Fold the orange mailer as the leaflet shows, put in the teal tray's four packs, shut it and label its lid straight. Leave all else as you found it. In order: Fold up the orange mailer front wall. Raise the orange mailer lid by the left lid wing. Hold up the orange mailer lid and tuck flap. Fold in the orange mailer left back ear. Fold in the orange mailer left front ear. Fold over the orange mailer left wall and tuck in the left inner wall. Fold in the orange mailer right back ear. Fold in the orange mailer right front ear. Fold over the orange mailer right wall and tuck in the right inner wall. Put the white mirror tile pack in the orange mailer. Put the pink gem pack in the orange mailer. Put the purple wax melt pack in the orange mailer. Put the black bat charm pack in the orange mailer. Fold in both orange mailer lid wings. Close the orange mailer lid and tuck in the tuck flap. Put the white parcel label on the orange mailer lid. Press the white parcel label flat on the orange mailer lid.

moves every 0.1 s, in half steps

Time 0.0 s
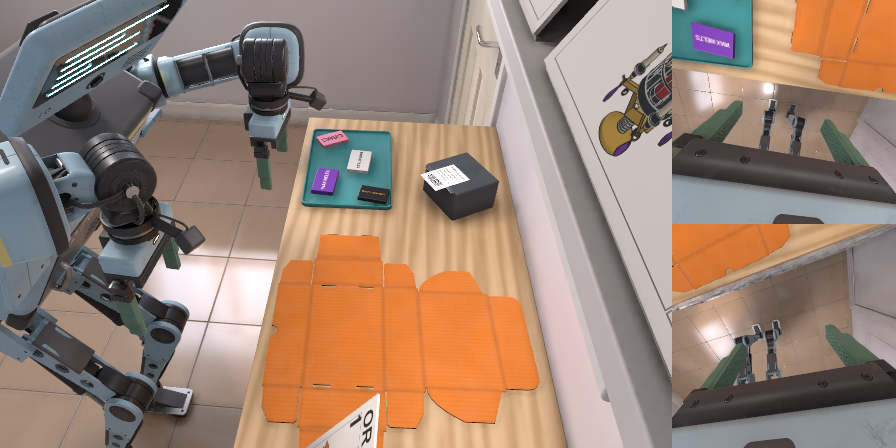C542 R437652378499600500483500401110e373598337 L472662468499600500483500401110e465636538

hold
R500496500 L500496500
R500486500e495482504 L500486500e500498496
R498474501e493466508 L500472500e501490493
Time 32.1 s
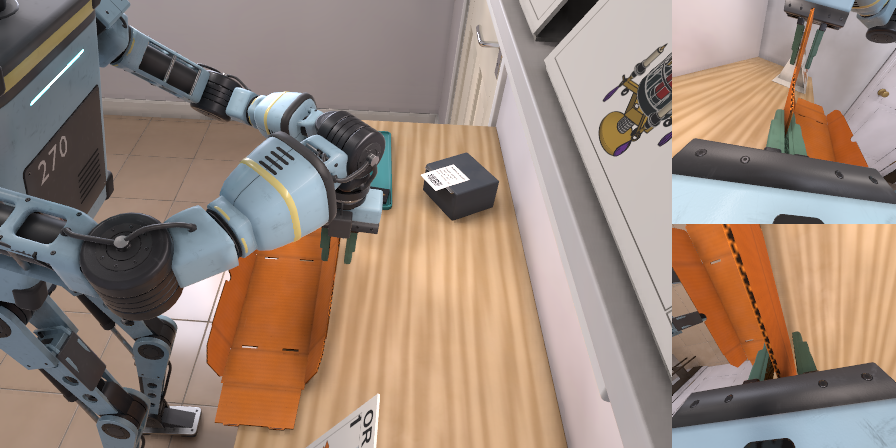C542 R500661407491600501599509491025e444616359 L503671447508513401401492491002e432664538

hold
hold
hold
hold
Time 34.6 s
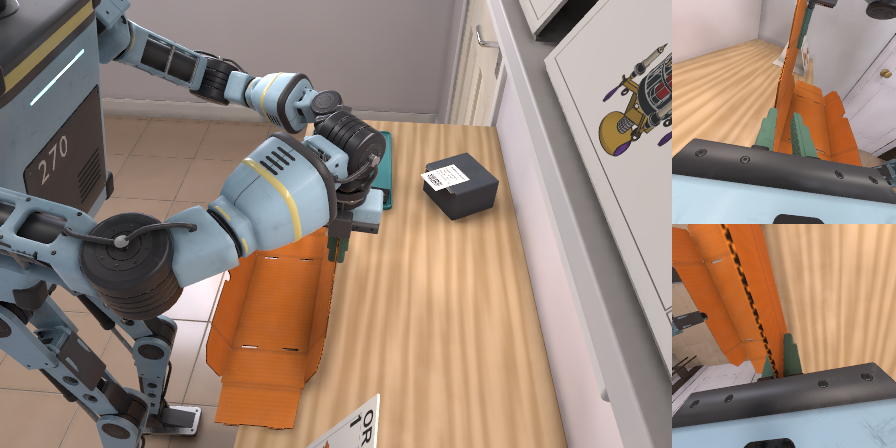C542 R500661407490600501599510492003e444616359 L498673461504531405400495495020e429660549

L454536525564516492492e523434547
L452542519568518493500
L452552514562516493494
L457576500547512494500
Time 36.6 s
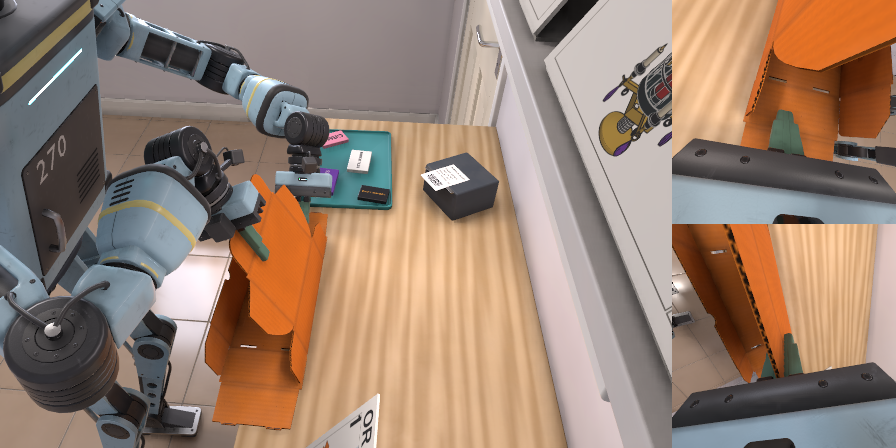C542 R471664409545589496589455493004e430625336 L483701461496576435400501508000e433653551

R541502495502500533500e514482514
R555498493504500543500e522476524
R557502493504500543500
R552508495503500542500
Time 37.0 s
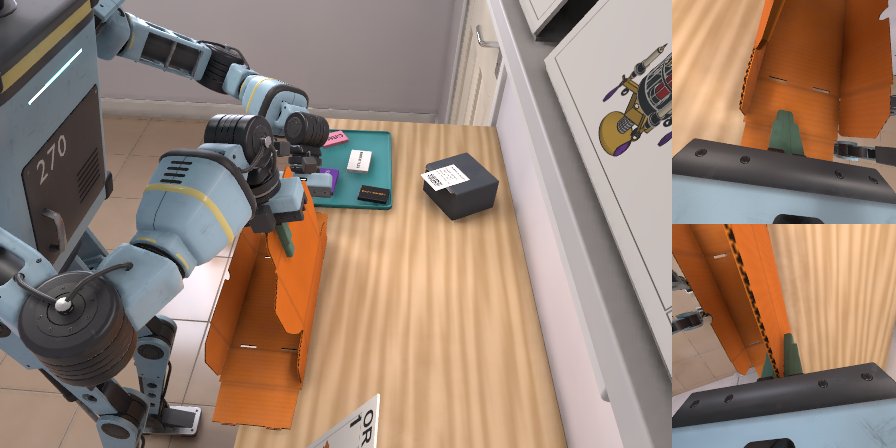C542 R482660408520598499598480492003e434620340 L483701461496576435400501508000e433653551

R545512495502500538500 L500506506
R541514495501500536500 L502486521
R533516496501500530500 L508462538
R514518499501500519500 L527434541501500504500
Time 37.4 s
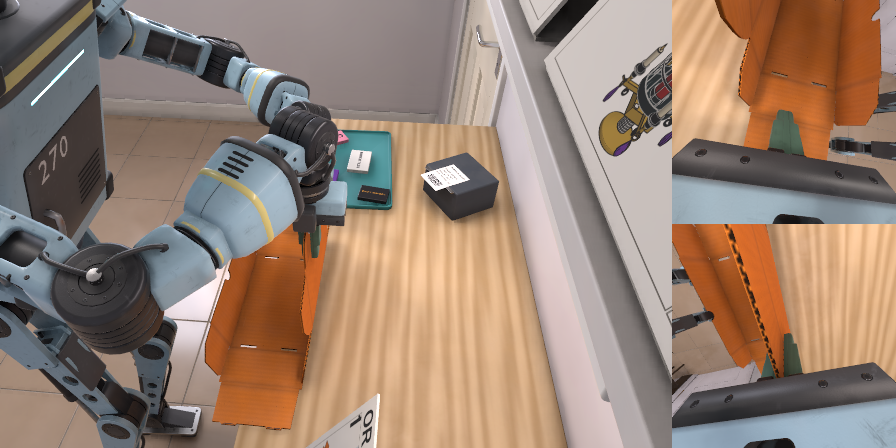C542 R491659407500600501600500491003e439618349 L484695466495577436400500508000e433651555

L547432531502500510500
L574446508502500516500
L586464488501500519500e565470430
L572482481501502514500
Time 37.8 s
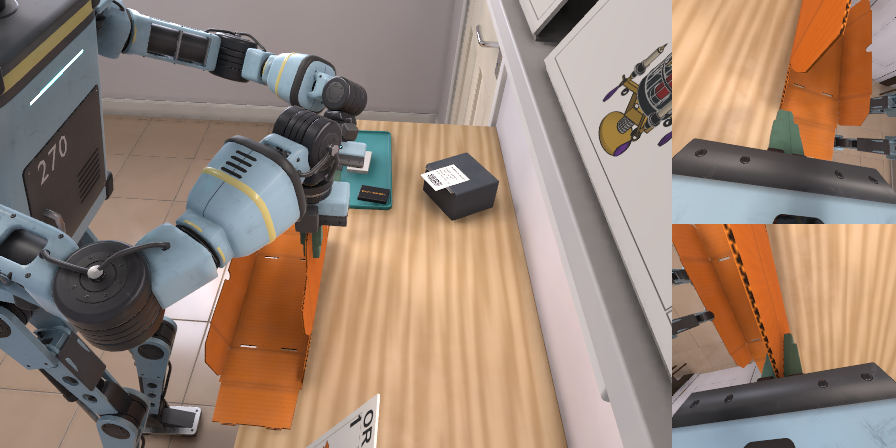C542 R491659407500600501600501491003e440618350 L500685467486576436401488508000e442644547

L549496483
L522500489501500502500
hold
hold
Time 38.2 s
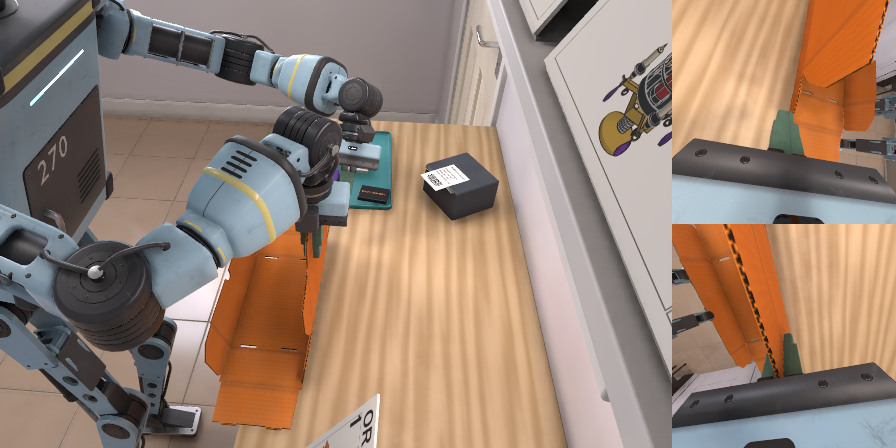C542 R491659407500600501600500491003e440618350 L504684465484576437401487508000e447642540

L503502501
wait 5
L502502499
hold
hold
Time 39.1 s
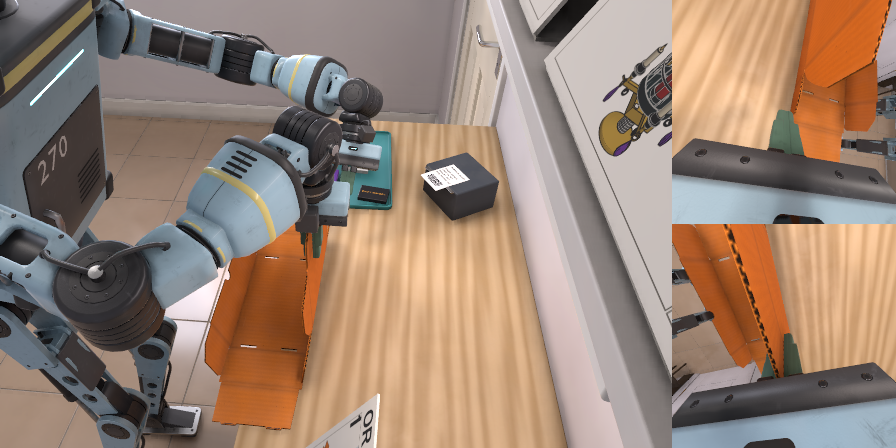C542 R491659407500600501600500491003e440618350 L504684465484576437401487508000e447642540

R494520500 L496518484
L489538468
R496522500499498513500 L484550459500502500500
R498522501501498519500 L485550461500498500500
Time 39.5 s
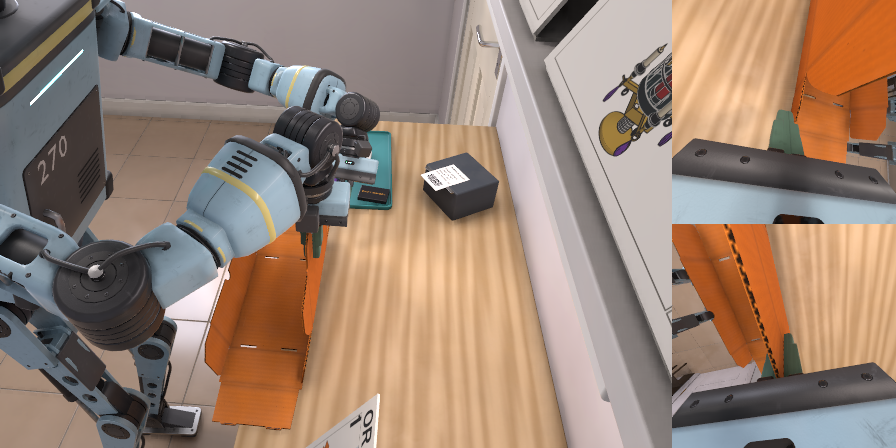C542 R491659407498600501600502492003e440617350 L502691460484576437401487509000e447646536

R498522501500500517500 L481536473502478499500
L472520488502456499500
L468506500502444499500
L466504500504440500500
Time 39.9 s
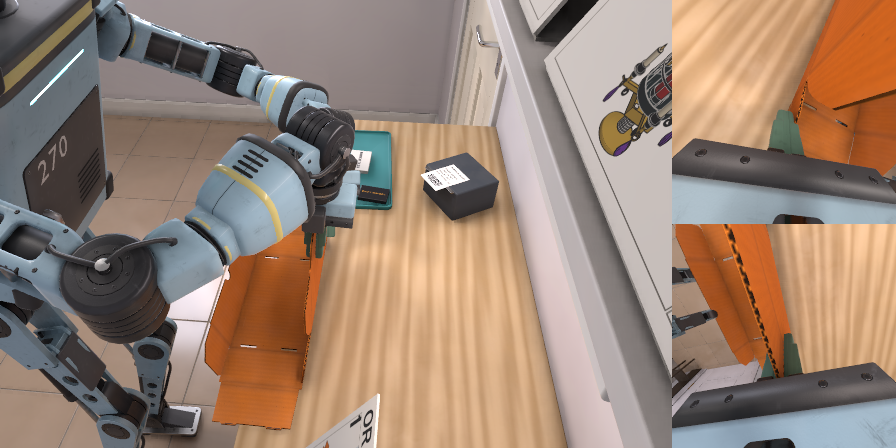C542 R491659407494600501599506491003e441617352 L497695456502577436403487482000e440651544

R494522500 L471506496505436502500
L474506495506436504500
L476506492509436505500
L476506488509434507500
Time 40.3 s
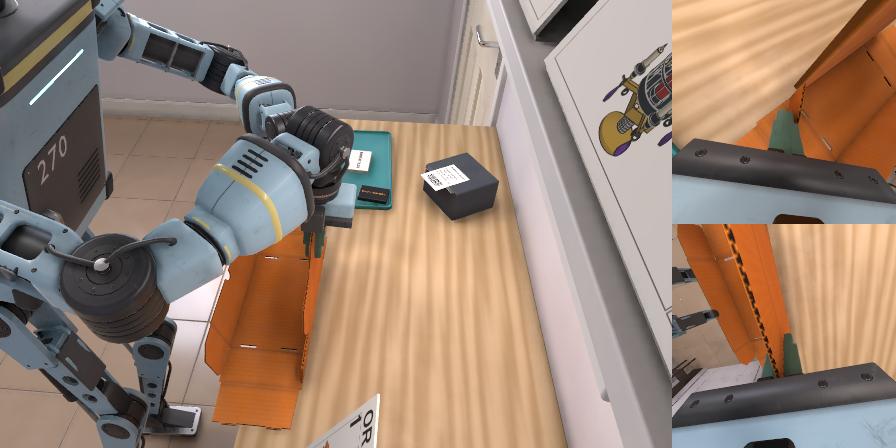C542 R491659407493600501599507491003e441617352 L491695455529580448422488438000e434654549

L478504483509432507500
L482502481509430507500
L483502479508430510500
L485500474509432512500
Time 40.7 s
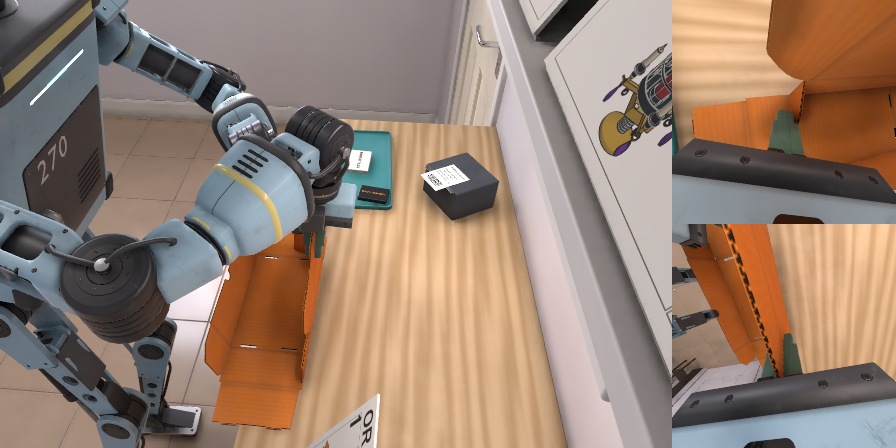C542 R491659407493600501599507491003e441617352 L486696452544584469458489410000e434662537

L489500461506448510500
L494500446505468507500
L508500443504486505500
L523500444
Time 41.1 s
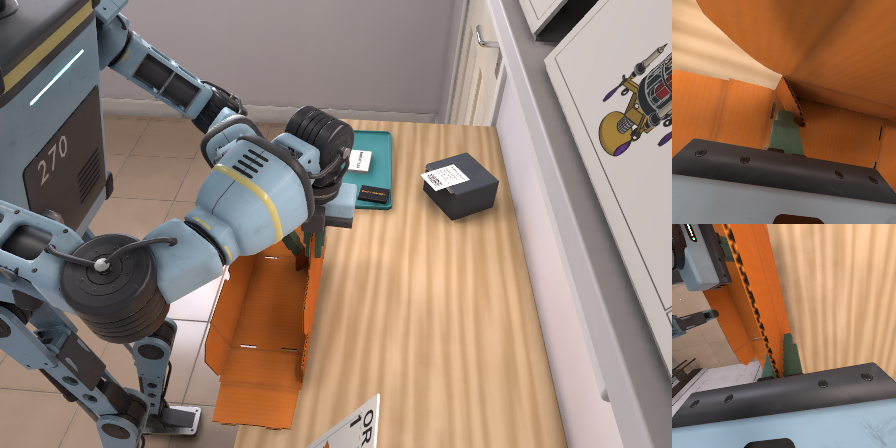C542 R491659407493600501599507491003e441617352 L485696441546588488490491401000e437665519

L532502455
L533502470500500500500
L513496490
L483486511
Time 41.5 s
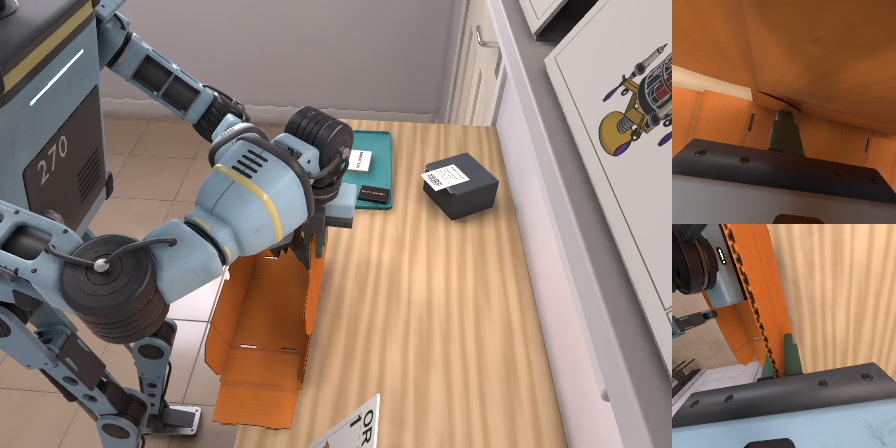C542 R491659407494600501599506491003e441617352 L490695435546588488491492401000e439664511

L460468529
L447450540501500502500
L442446544506510504500e504490537
L444452543516526502500e513480538
